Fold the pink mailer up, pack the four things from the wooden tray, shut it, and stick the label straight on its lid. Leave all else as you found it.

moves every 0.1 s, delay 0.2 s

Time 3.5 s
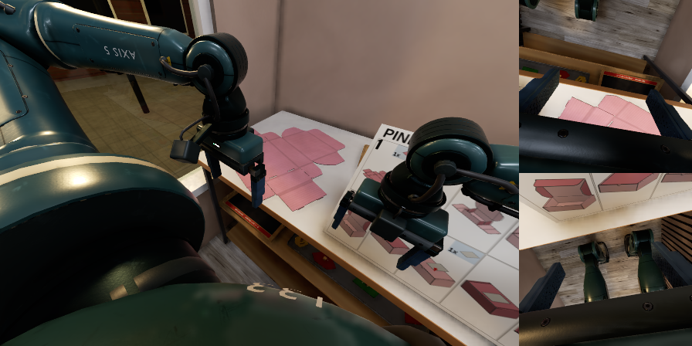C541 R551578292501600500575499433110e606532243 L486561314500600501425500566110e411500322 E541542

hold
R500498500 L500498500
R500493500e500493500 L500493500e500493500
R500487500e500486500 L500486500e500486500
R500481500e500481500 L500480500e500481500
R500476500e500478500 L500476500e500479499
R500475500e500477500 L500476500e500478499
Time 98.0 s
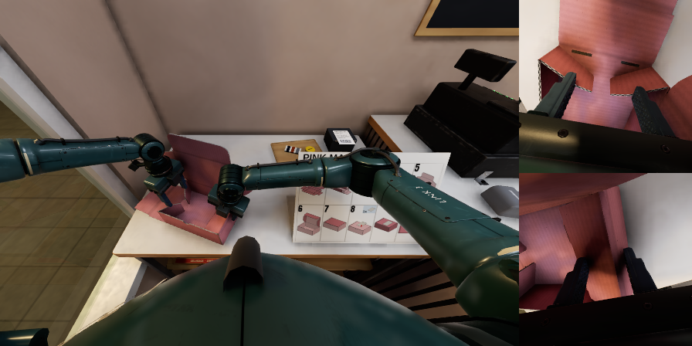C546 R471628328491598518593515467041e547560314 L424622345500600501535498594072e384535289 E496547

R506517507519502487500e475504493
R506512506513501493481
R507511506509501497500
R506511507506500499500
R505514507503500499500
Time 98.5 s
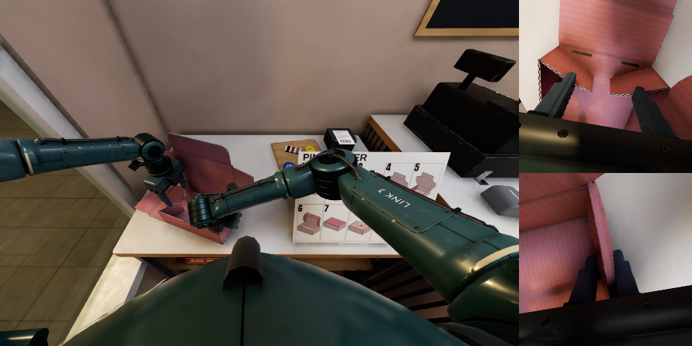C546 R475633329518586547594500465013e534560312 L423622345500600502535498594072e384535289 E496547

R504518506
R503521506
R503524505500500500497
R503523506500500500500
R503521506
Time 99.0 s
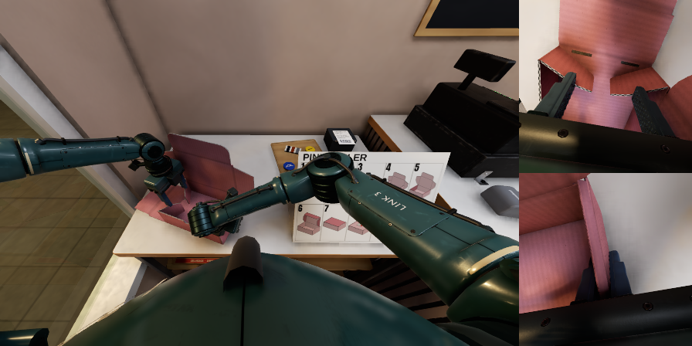C546 R475635329519585549593500464011e534562311 L423622345500600502535498594072e385535289 E496547

hold
hold
hold
hold
hold
hold
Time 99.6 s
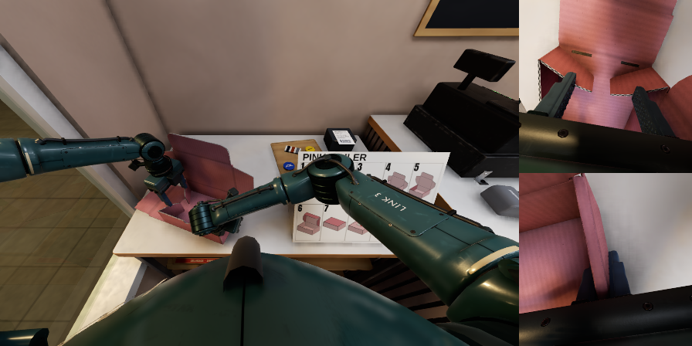C546 R475636329518586547593500464010e534562312 L423622345500600502535498594072e384535289 E496547

hold
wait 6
R503514507503499499504
R503510507
R503504507
R504501507503500498496
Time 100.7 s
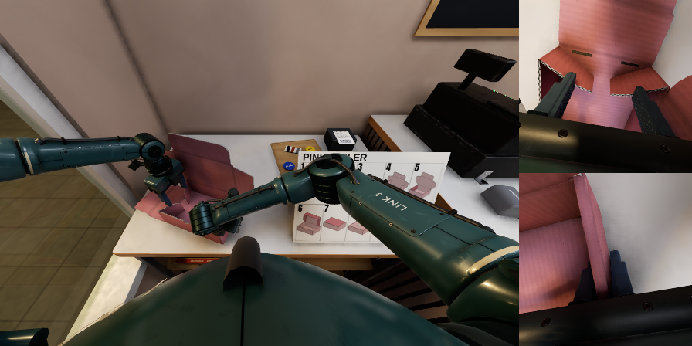C546 R475636329517586548594501465014e535562311 L424622345500600502535498594072e385535289 E496547

R504501507
hold
hold
hold
R502504504501500499497
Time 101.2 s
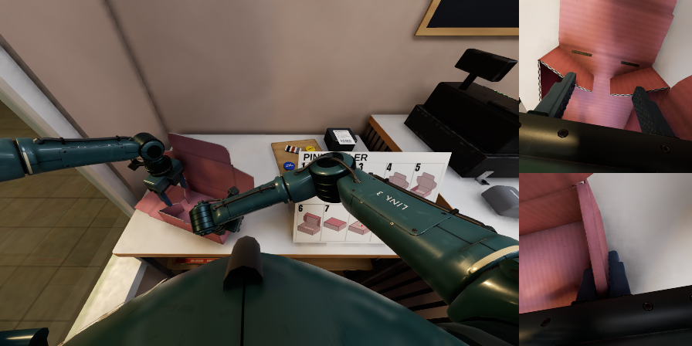C546 R476635329518585549594500465010e535561311 L424622345500600501535499594072e385535289 E496547

R502505503
R501509503500500500495e499501499
R501514503e498503498
R502519503500500500514
R502523503
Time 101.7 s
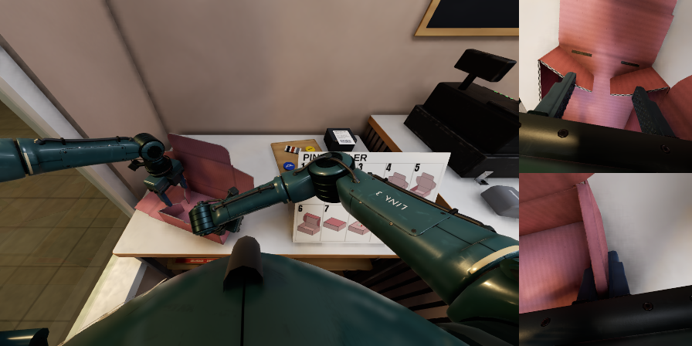C546 R476635330518585549594500465009e534561312 L423622345500600502535498594072e384535289 E496547

R502522503
R499502503500500500489 L499503503499500500500
hold
hold
hold
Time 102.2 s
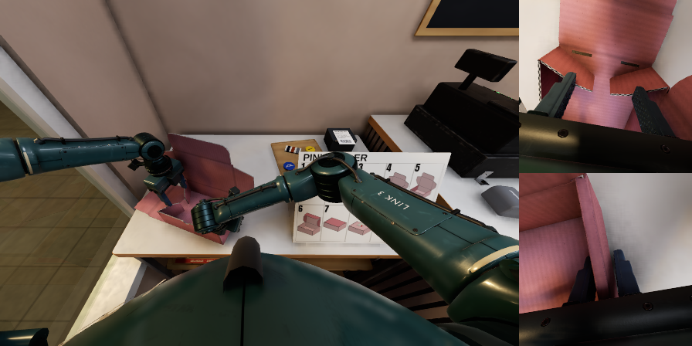C546 R476635329517587546594501465011e536561311 L424621345500600501535499594072e385535288 E496547

R499504501
hold
R501510501503500499500 L500510497
R503519501504500498500 L500518493498500500500
R503522500504500498500 L499520492
L498520493
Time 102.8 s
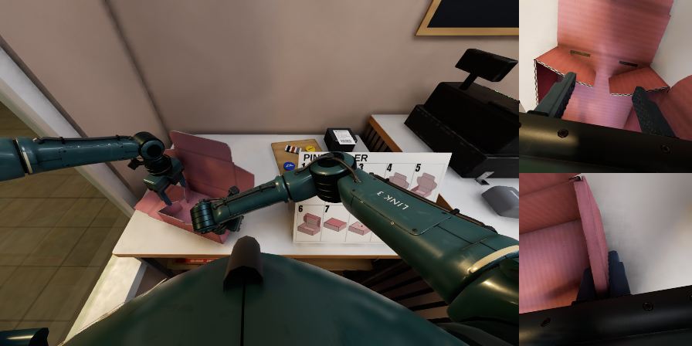C546 R476636330518586548594501465010e535562311 L423622345500600502535498594071e385535289 E496547

L497520494497501500500
R503521500
hold
hold
R503518500 L493505493497500500500
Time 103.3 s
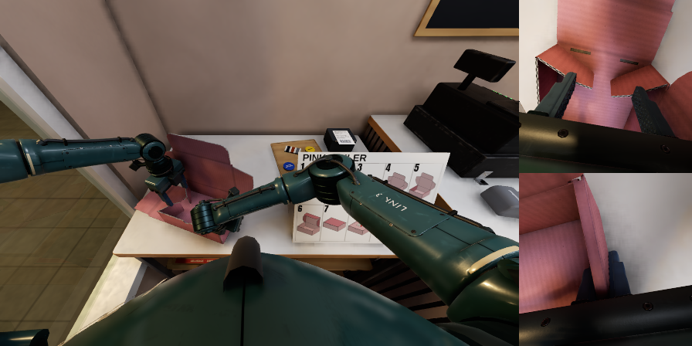C546 R475636330517586548594501465010e535563311 L424622345500600502535498594071e384536289 E496547

R503515500 L488492492497498500460
R504512501 L479485497498490500460
R504510501 L473481506500480500460e491489489
R504507501 L472490508500473500460e494492493
R505505500 L475499508500470500460
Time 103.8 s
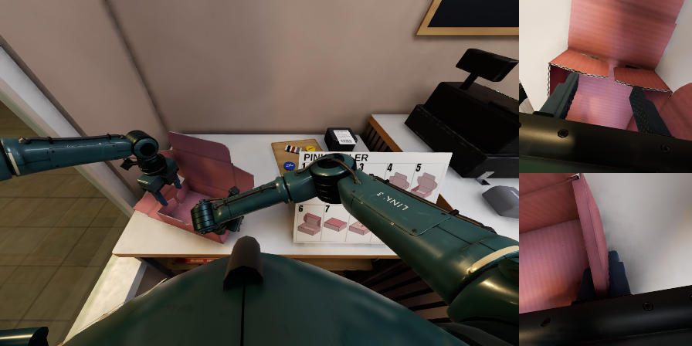C546 R476636329517587547594500465010e536562311 L418617343500600500524500597056e381533284 E496547

R510505500 L478504507499470500460
R517506501e507499502 L480505507499470501466
R521506501e511496504 L482505507500470501500
R521507502e512499503 L483505507500470501500
R514512501 L482506507500469501500
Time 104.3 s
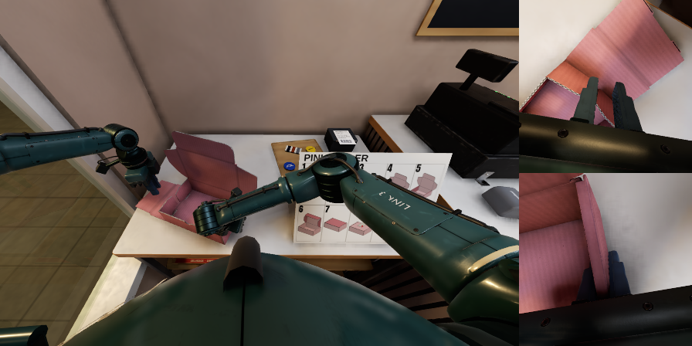C546 R480636329518586548593501464010e539561312 L405617346500600499469501595011e380534282 E496547

R508517502 L482506507500469501500
R506519501 L483506507500470500500
L483507508500470500500e502503503
L482508508499470501500e504500504
L484506508499472501500
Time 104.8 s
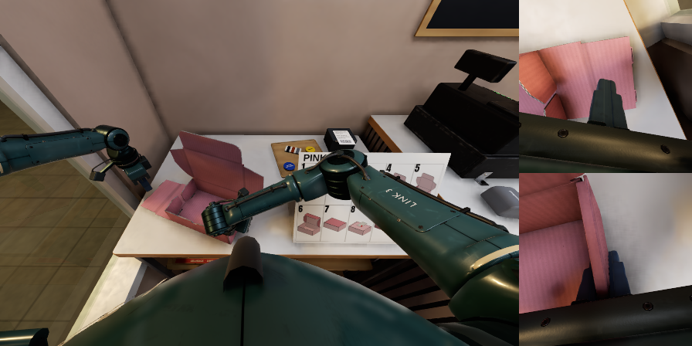C546 R482636329517586548593501464010e541561313 L395620350501600500422501562000e380536283 E496547

L490504505500483500500
hold
hold
hold
hold
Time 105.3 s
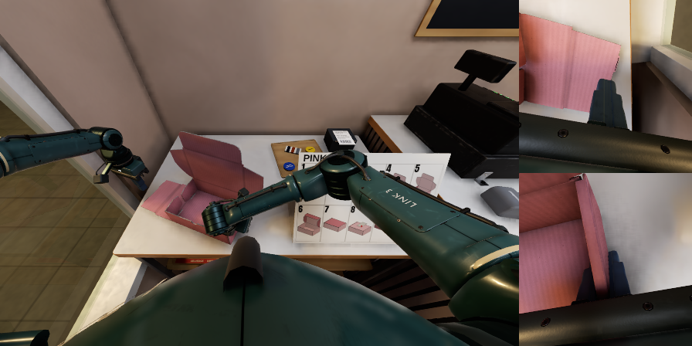C546 R482637329517586548593501464010e541561313 L390622352501600500406501534000e381537284 E496547

hold
L500501501
L501500501
hold
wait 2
L495513510500500502500
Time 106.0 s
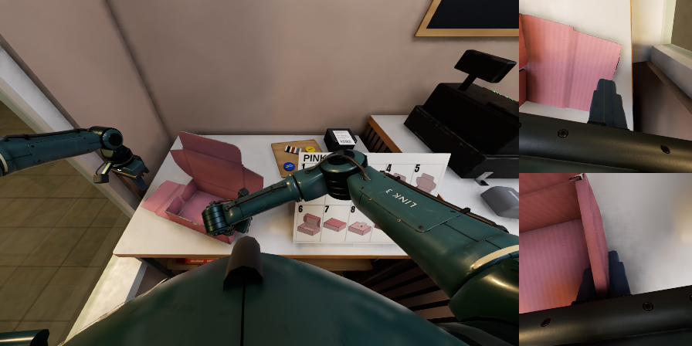C546 R482637329517586548593501464009e541561313 L390621352500600500406500535000e381536284 E496547

L490524519501500504500
L489529523501501504500
L489530522502501504500
L493529515
L497525508501500502500
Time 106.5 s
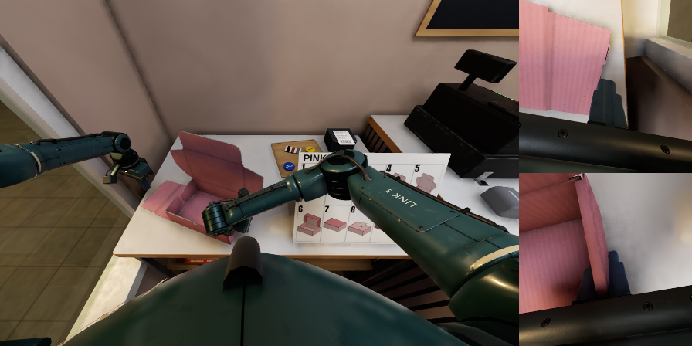C546 R482637329517586548593501465009e541561313 L385633360494600502407494535000e389545292 E496547

L499520504
L501514502
L505508499
L510504497
L510500497
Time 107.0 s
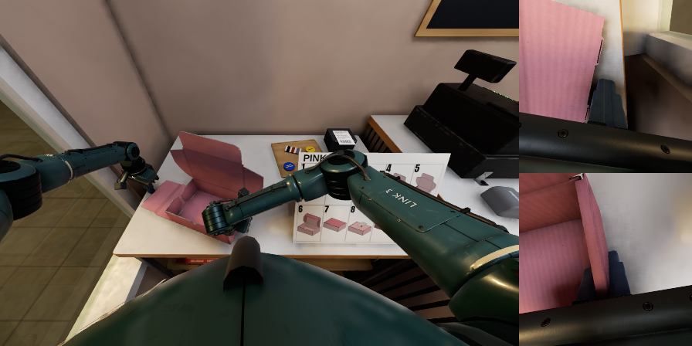C546 R482637329517586548593501465009e541561313 L386640361492600503407492535000e394550294 E496547

L507494498
L504487499e494487499
L506483499e494484499
L509482498
L512481497
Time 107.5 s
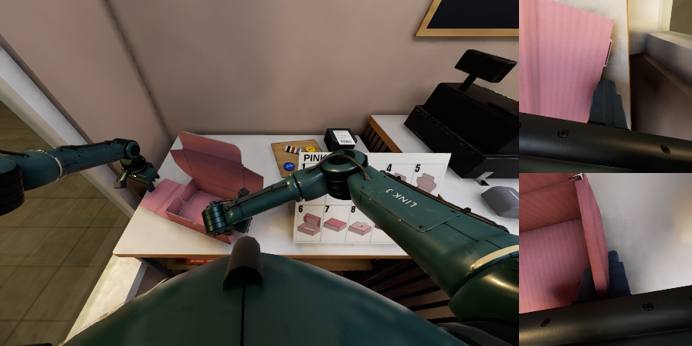C546 R483636329517586548594501465010e542561313 L388633360492600503407492535000e390545293 E496547

L516482495
L519485493
L523492492498500498500
R507517502 L523497492498500497515
L521494493496500492500
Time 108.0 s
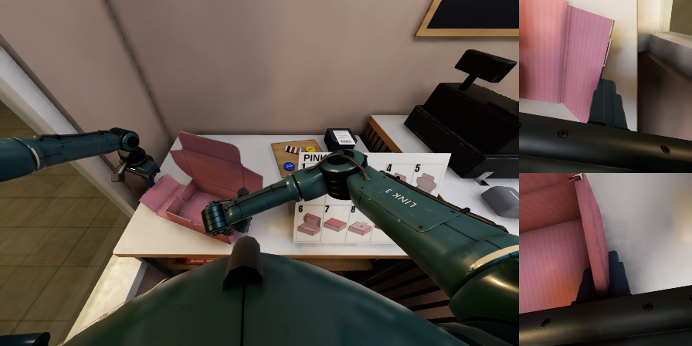C546 R482637329518586547593500464010e541561313 L395625358493600503407492535000e387538290 E496547

L517490494495500488527
L512488496495500487500
L511490497495500487523
L511494497494500485500
L511497498494500485500
